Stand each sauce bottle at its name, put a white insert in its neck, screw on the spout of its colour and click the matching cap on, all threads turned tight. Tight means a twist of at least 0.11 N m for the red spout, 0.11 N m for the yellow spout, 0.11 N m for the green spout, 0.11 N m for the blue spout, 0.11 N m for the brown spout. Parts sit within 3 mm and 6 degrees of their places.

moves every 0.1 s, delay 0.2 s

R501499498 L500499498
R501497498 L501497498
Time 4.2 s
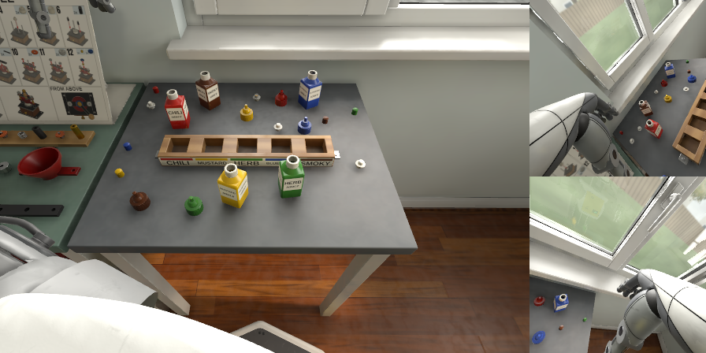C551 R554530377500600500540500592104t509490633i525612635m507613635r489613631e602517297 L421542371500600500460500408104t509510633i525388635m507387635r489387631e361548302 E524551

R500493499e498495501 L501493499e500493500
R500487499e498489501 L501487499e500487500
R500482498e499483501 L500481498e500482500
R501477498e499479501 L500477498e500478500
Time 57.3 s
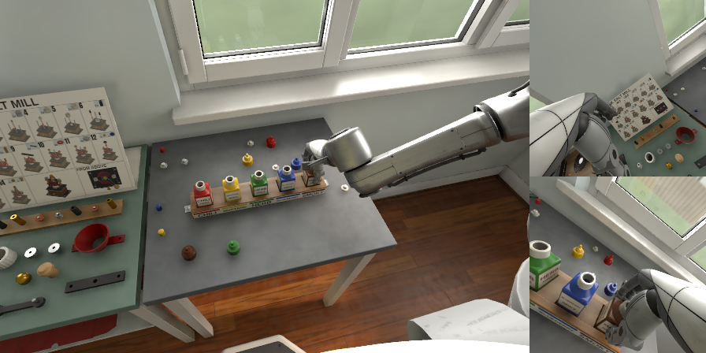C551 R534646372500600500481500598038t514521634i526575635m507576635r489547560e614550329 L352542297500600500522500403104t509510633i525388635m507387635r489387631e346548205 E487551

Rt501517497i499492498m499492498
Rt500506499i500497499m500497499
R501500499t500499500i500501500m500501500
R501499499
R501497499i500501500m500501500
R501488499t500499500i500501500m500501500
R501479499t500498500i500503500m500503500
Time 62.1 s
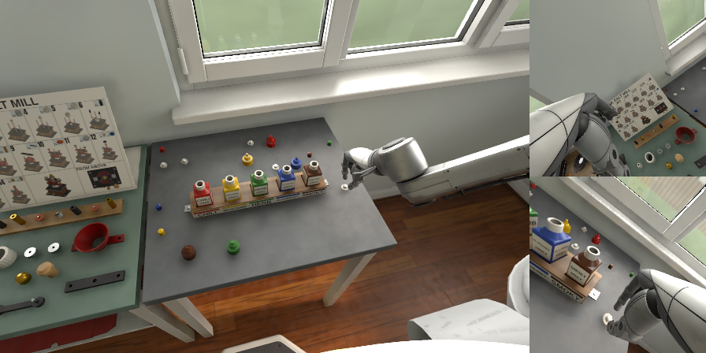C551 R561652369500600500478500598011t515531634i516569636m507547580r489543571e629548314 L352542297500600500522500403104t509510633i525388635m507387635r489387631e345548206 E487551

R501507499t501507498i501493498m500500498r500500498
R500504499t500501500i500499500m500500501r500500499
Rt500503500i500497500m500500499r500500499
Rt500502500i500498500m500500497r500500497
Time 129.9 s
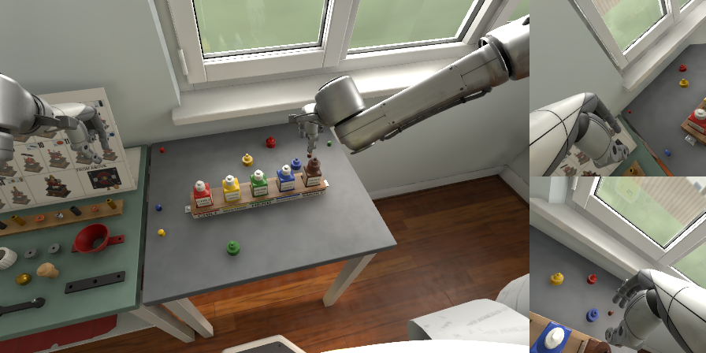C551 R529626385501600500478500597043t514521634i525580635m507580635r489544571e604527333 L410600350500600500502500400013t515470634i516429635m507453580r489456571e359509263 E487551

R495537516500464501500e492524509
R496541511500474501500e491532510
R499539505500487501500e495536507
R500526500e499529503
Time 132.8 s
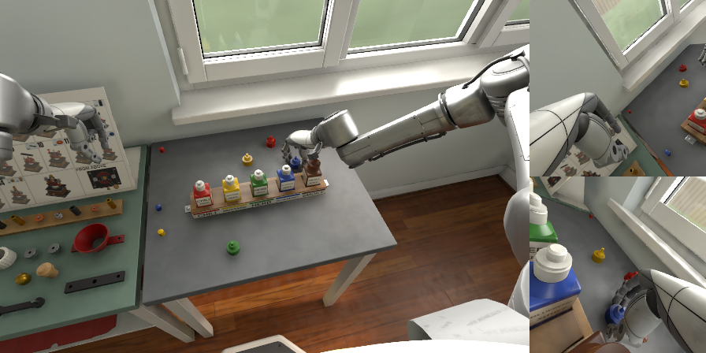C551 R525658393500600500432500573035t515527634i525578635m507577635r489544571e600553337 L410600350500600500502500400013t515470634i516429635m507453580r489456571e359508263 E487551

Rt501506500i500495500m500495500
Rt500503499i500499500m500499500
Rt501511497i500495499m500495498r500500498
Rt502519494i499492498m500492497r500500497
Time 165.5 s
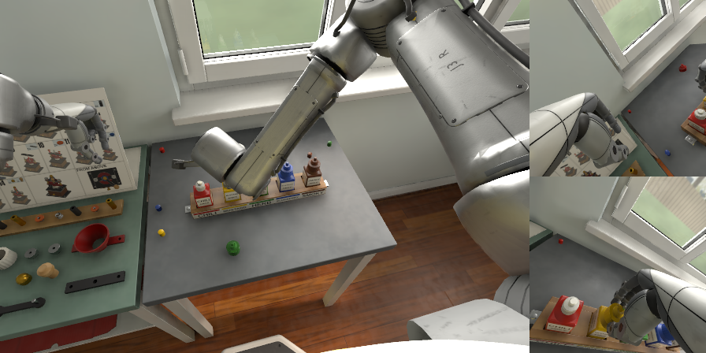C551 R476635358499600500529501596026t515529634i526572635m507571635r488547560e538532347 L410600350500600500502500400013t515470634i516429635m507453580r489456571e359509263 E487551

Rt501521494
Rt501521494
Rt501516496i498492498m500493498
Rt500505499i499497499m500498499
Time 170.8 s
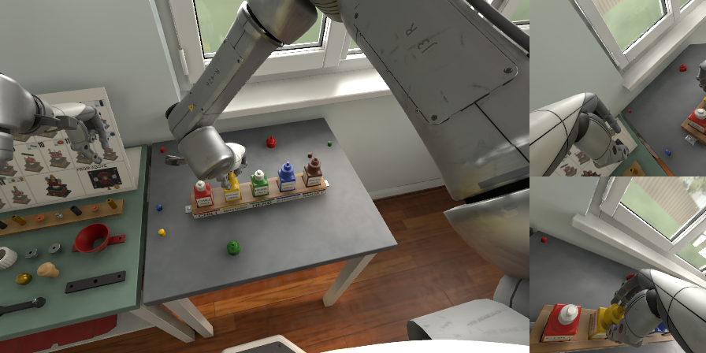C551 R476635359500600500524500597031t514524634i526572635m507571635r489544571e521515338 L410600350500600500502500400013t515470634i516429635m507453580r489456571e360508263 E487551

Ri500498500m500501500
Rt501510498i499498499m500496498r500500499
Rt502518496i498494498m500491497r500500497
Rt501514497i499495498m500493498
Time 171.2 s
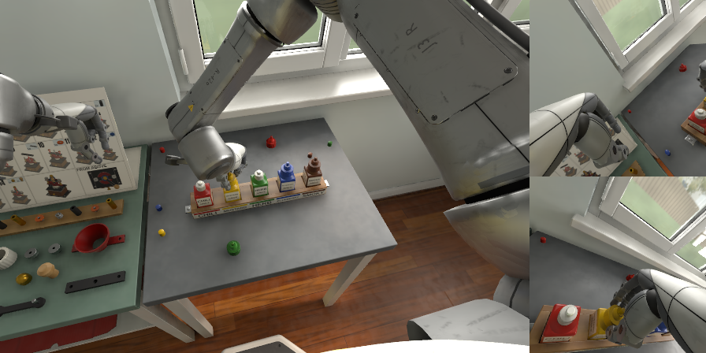C551 R476635359500600501524500597030t514525634i526570636m507570635r489544571e521515338 L410600350500600500502500400013t515470634i516429635m507453580r489456571e359508263 E487551

Rt501515497i499493498m500493498r500500497
Rt501516496m500492497r500500497
Rt501516496r500500497
Rt501516496i499492498r500500497
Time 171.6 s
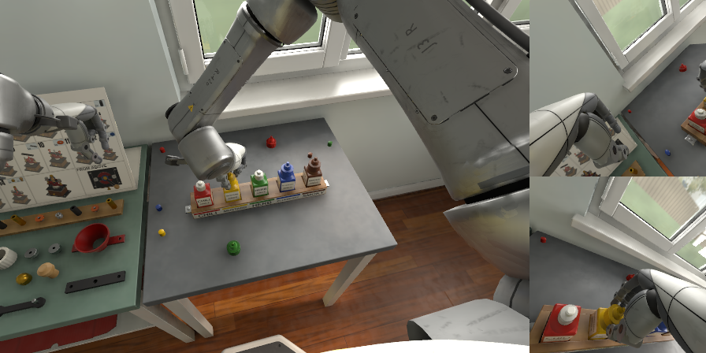C551 R476635359500600500524500597027t515526634i526570635m507569635r489544567e521515338 L410600350500600500502500400013t515470634i516429635m507453580r489456571e359508263 E487551

R501499499500504500500t501517496r500501497
R502500500500524500500t501517496m499491497r500501497e491512500
R503501500500545500500t501518496r500501497
R502501498499557500500t501519495i498491497m499491496
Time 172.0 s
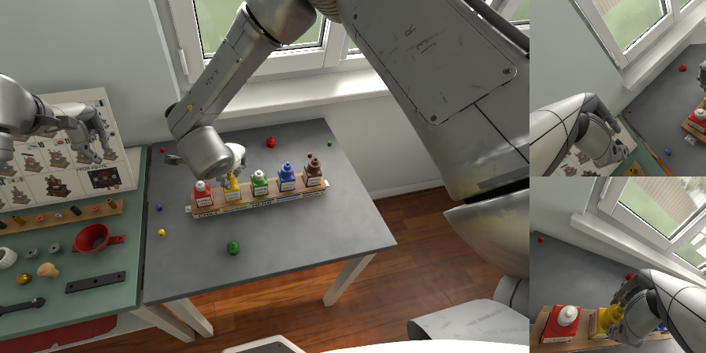C551 R477635359500600501536499593027t515526634i526570635m507569635r489545563e519516338 L410600350500600500502500400013t515470634i516429635m507453580r489456571e359508263 E487551

R501501498499561500500t501521494i498490497m500490496r500501498
R501501498500561500500t501522494
R501501498500561500500t501522494r500502499
R500501498500561501500t501522494m499490496
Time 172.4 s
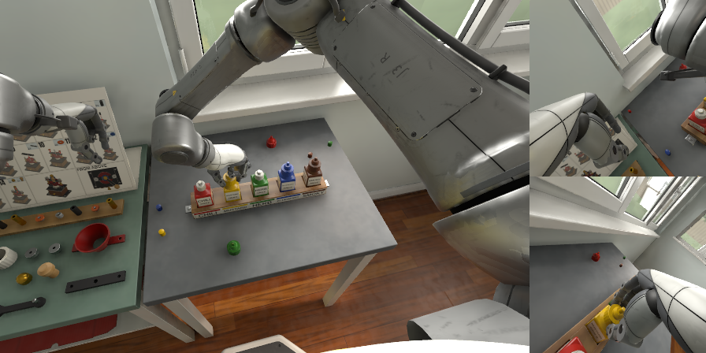C551 R477635359500600500593500536027t515526634i526570635m507569635r489546561e516529340 L410600350500600500502500400013t515470634i516429635m507453580r489456571e360508263 E487551

R500501499499561501500t501522494e506536506
R500501500499560501500t501521494
R500501500500561500500t501521494
R500501500500561500500t501521494
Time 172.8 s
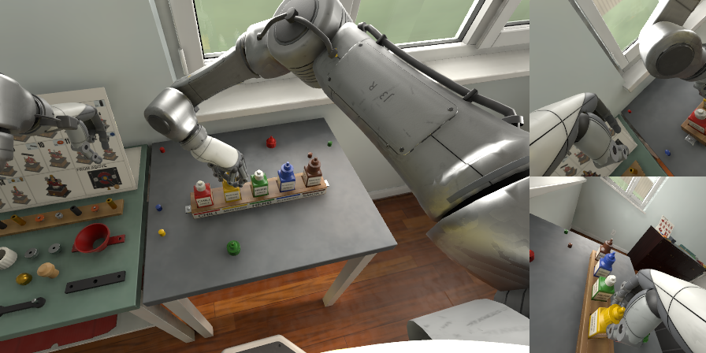C551 R476635358500600500589500454027t515527634i526570635m506569635r489547560e519541342 L410600350500600500502500400013t515470634i516429635m507453580r489456571e360509263 E487551

R501501500500561501500t501521494
R501501501500561501500t501521494
R502501501500561501500t501521494e549506511
R502501502500561501500t500521494
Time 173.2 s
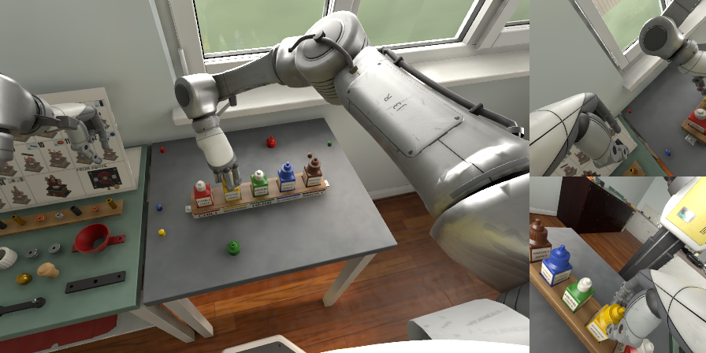C551 R476636358500600500524500403026t515527634i526570635m506569635r489547560e533549347 L410600350500600500502500400013t515470634i516429635m507453580r489456571e359509263 E487551

R502501502500561501500t500521494
R502501502500562502500t500521494
R503501501500561502500t500521494
R503501501500561501500t500521494
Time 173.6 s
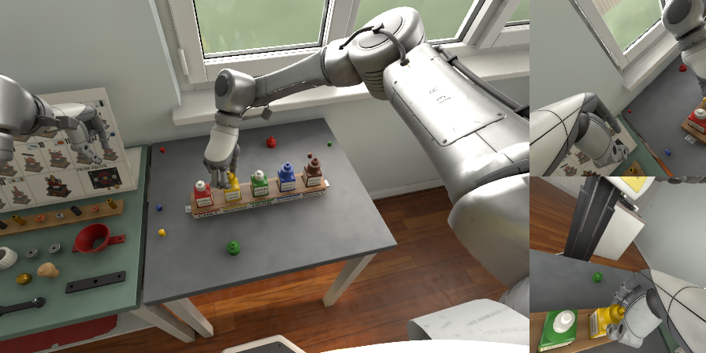C551 R475636359501600500443501418026t515527634i526570635m506569635r489547560e555547349 L410600350500600500502500400013t515470634i516429635m507453580r489456571e359509263 E487551

R503501501500561501500t500521494
R502501500501561501500t500521494
R501501499501561501500t500521494
R501500499500561501500t500521494e454440494
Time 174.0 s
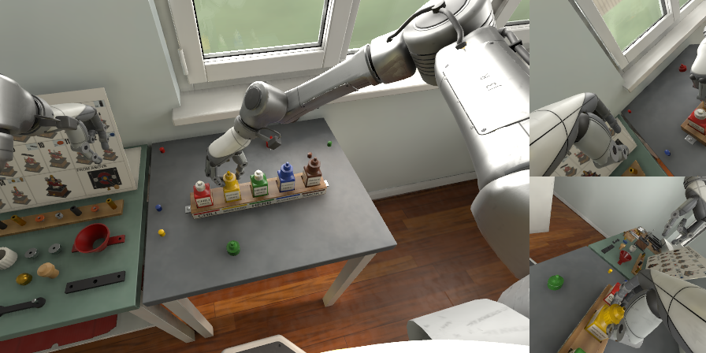C551 R475636359500600500401500490026t515527634i526570635m506569635r489547560e568536348 L410600350500600500502500400013t515470634i516429635m507453580r489456571e359509263 E487551

R501499500500561501500t500521494e447455493
R503500501501562500500t500521494e459481496
R505501501502561499500t499521494e476509502
R506502499501561498500t499521494e491535508
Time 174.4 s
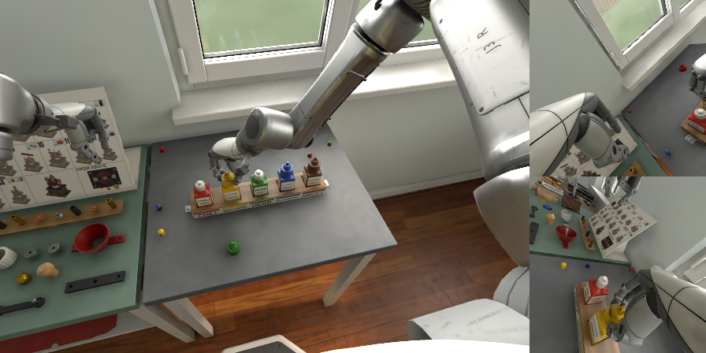C551 R475635360498600499427499569027t515527634i526570635m506569635r489547560e552518346 L410600350500600500502500400013t515470634i516429635m507453580r489456571e360508263 E487551

R506502498500561498500t499521494e484542507
R505502497500561498500t499521494
R503501497501559498500t499521494
R502500496501546498500t499521494e466513497
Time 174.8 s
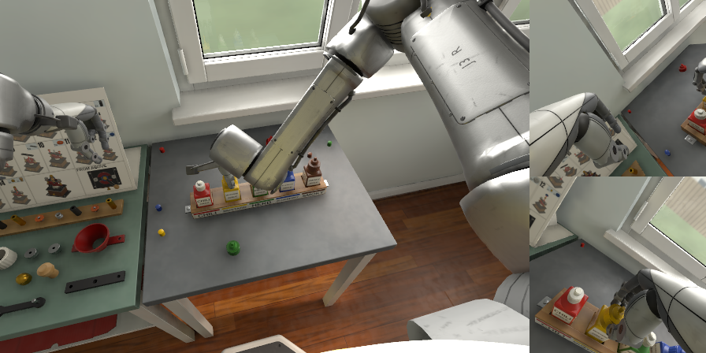C551 R476636359498600499504501600026t515526634i526570635m506568635r489547560e545530348 L410600350500600500502500400013t515470634i516429635m507453580r489456571e359508263 E487551

R501500497501531499500t499521494
R501500499501516499500t499521494m500492497
Rt499521494
Rt499522494
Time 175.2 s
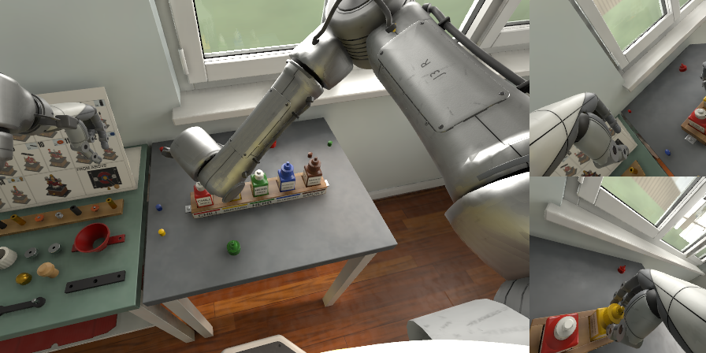C551 R477636359499600500549500587026t515526634i527570635m506567635r489547560e536534347 L410600350500600500502500400013t515470634i516429635m507453580r489456571e360508263 E487551

Rt499522494
Rt499516496i498492498m500494498
Rt500506499i499497499m500498499
Rt500499500i500501500m500501500
hold
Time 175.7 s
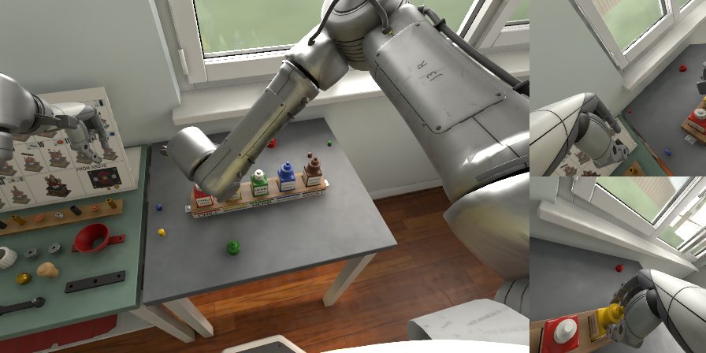C551 R477636359500600500549500587027t515526634i527570635m507568635r489547560e536534347 L410600350500600500502500400013t515470634i516429635m507453580r489456571e359508263 E487551

R501500499500501500500i500501500
Rt500500499i500501500m500501500
Rt500498500i500503500m500503500
Rt499494500i500508500m500510500r500498503
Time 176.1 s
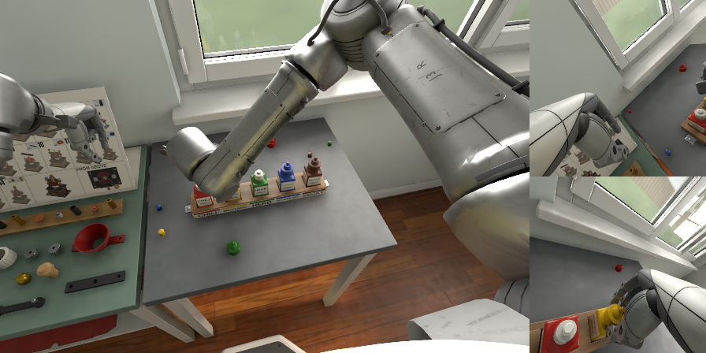C551 R477636359500600500550500587030t514524634i527572635m506569635r489547560e535534347 L410600350500600500502500400013t515470634i516429635m507453580r489456571e359508263 E487551

Ri499507500m500511500r500497507
Rt500498500m500507500r500497507
R501496499t500501500r500499507
R501483499t500503500
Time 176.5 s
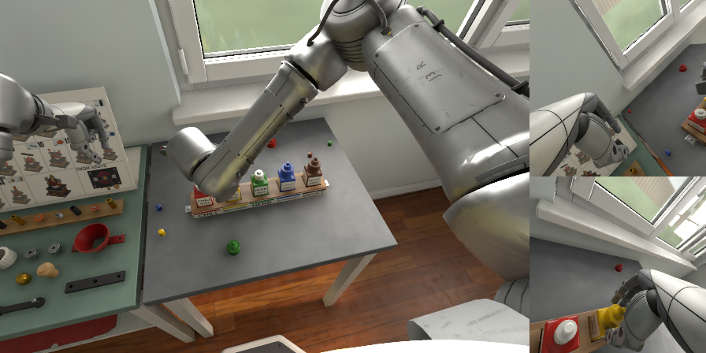C551 R477636359500600500550500587045t513519634i526579635m507580635r489544566e535534347 L410600350500600500502500400013t515470634i516429635m507453580r489456571e359508263 E487551

R501466500r500500503
R501451499e509465496
R502443499e509458493
R501439499
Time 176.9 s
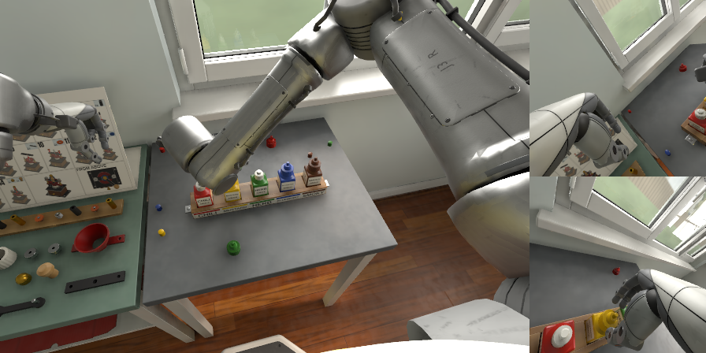C551 R477624359500600500550500587042t514522634i526579635m507580635r489544571e538526346 L410600350500600500502500400013t515470634i516429635m507453580r489456571e359508263 E487551

R502440499 L504500500t500498500i500502500
R506441500499499500500 L519505502500499500500t501495500i501505500
R514445502500497500500r500500501e525465489 L536510505500498500500t501495500
R531464504500492500500e540475492 L549514507500497501500t501495500i501505500
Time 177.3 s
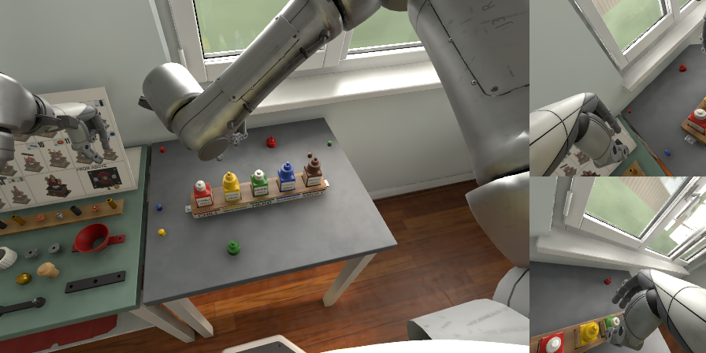C551 R478600359500600500550500587042t514522634i526579635m507580635r489544571e545509342 L413601351501600500502500400010t515468634i516431635m507453580r489456571e361509266 E487551

R549483506500488500500e557488494 L555515508500496501500t501496500i500505500
R559499507499486499500e568501495 L558516508500496500500t501496500i500505500e532511551
R561506506500485500500e572507492 L558516508500496500500t501496500i500505500e536513550
R560508506500484500500e573511487 L556516507500496500500t501496500i501505500e539514548
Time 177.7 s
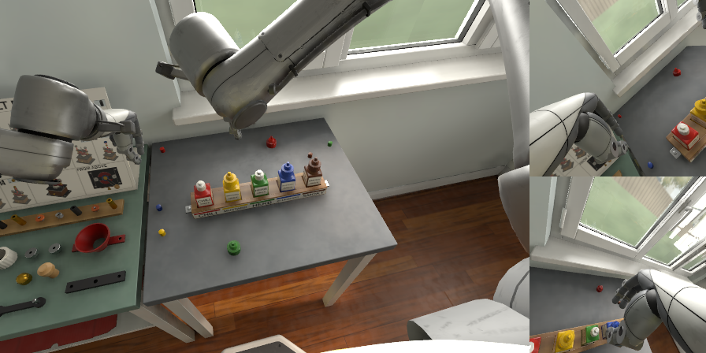C551 R494591361500600500536500593042t514522634i526579635m507580635r489544572e566502339 L433607354500600499507499400001t516462634i517437636m507453580r489456571e371513284 E487551

R560508505500484500500e575513481 L556517507500496500500t501496500i501505500e543516545
R559507506500485500500e574515474 L556516507501496500500t501496500i501505500e546516542
R559507506500485500500e571516467 L555516507501496500500t501496500e548517538
R559507506500485500500e567516460 L555516507501496500500t500497499i500505498e549518535
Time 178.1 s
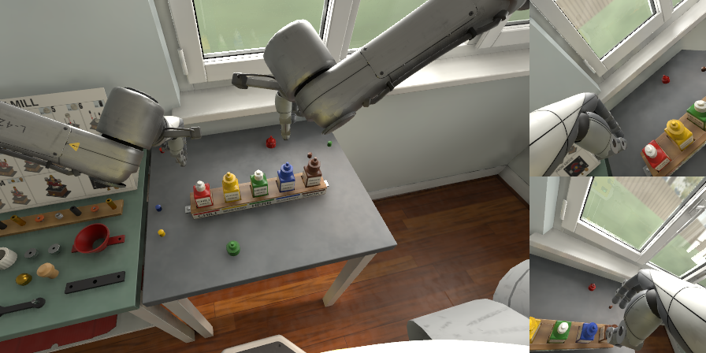C551 R518594364500600500515500599042t514522634i526579635m507580635r489544572e596507331 L456614357500600499513499401000t517458634i518442636m507453580r489456571e387518303 E487551

R559508506500485500500e563515455 L555516508500497500500t502484494i503518493m500500498r500500498e552519531
R559508506500485500500e556514451 L556516508500497500500t502478491i504523490m500500496r500500497e553520527
R558507506500485500500e548512450 L554516507501496500500t501488496i501513495r500500497e553520523
R551506505500486500500e537510455 L549514506501496499500t500497499i498503499m500500497r500500497e549519517
